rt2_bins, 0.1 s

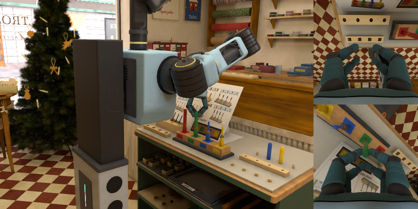R 413 54 156, 0 0 -100, -62 78 0, 9, tips 19 -12 130, 19 13 130, -19 5 127, -19 -6 127. L 371 282 195, 0 -1 -100, 0 -100 1, 30, tips 18 23 131, 19 -23 131, -19 -23 131, -19 23 131. Base. Camera -482 -801 481, 59 77 -23, 79 -61 1

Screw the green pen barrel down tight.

0 129 127 128 128 128 108 255 128 128 128 128 128 128 128 128 128 128 128 128 128 128 128 128 128 128 186 128 128 128 128 128 128 128 128 128 128 128 128 128 128 128
